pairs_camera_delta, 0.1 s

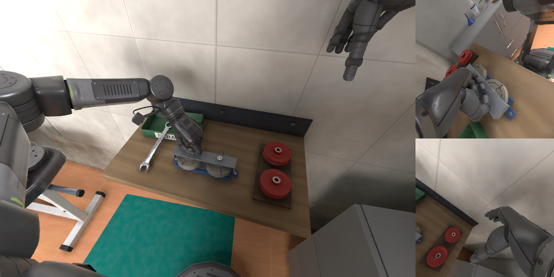R 251 -150 339, 2 68 73, 24 -71 66, 96, tips 15 -12 123, 21 106 124, 4 106 125, -13 107 122, -28 104 102. L -59 46 605, 1 68 73, -83 -40 39, 4, tips 17 -33 106, 18 -59 108, 7 -43 65, -10 -41 57, -21 -41 52. Base. Head 14 46. Camera 1415, -2 -68 -73

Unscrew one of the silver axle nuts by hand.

R: position x=+0 y=+0 z=+0 | L: position x=-1 y=+0 z=+0 rotation rx=-0.6 ry=-18.0 rz=-20.0 grip=-4 thumb thumb_x=+1 thumb_y=-4 thumb_z=-2 index index_x=+1 index_y=+8 index_z=-4 middle middle_x=+0 middle_y=-1 middle_z=-2 ring ring_x=-1 ring_y=-1 ring_z=-1 little little_x=+0 little_y=+0 little_z=+0 | base forward=+0 left=+0 turn_left=+0.0
